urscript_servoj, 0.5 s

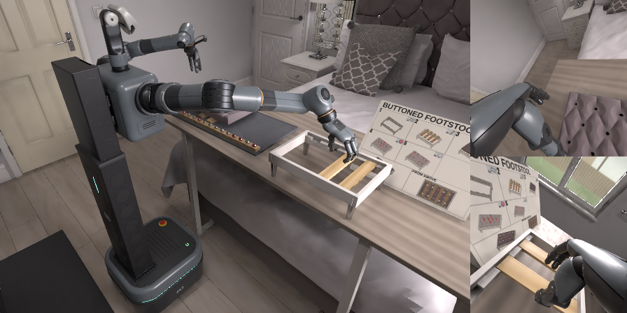R joints 62 112 -84 89 71 -63 97, 448 -746 158, 11 0 -99, -1 -100 0, 53, tips 17 12 124, 27 81 125, 6 81 124, -16 81 121. L joints 69 67 -50 115 70 -104 107, 580 199 220, -8 -23 -97, -66 -72 23, 96, tips 17 13 122, 29 -106 123, 6 -107 125, -18 -107 121. Torso joints 624. Base. Camera -467 -1115 767, 59 58 -56, 69 -72 -2
servoj([1.0868, 1.9490, -1.4663, 1.5563, 1.2357, -1.1038, 1.6935]) # right
rq_move(115) # right
set_thumb([0.017, 0.012, 0.124]) # right
set_index([0.027, 0.081, 0.125]) # right
set_middle([0.006, 0.081, 0.124]) # right
set_ring([-0.016, 0.081, 0.121]) # right
servoj([1.1993, 1.1631, -0.8807, 2.0036, 1.2287, -1.8195, 1.8648]) # left
rq_move(0) # left
set_thumb([0.017, 0.013, 0.122]) # left
set_index([0.029, -0.106, 0.123]) # left
set_middle([0.006, -0.107, 0.125]) # left
set_ring([-0.018, -0.107, 0.121]) # left
set_torso([0.624])
set_base([0.000, 0.000, 0.0000])

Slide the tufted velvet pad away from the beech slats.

servoj([1.0881, 1.9504, -1.4644, 1.5577, 1.2362, -1.1067, 1.6918]) # right
rq_move(114) # right
set_index([0.027, 0.082, 0.125]) # right
set_middle([0.006, 0.082, 0.124]) # right
set_ring([-0.016, 0.082, 0.121]) # right
servoj([1.3105, 1.1248, -1.0323, 1.8657, 1.3721, -1.8197, 2.1918]) # left
set_torso([0.622])
set_base([0.000, 0.000, 0.0002])
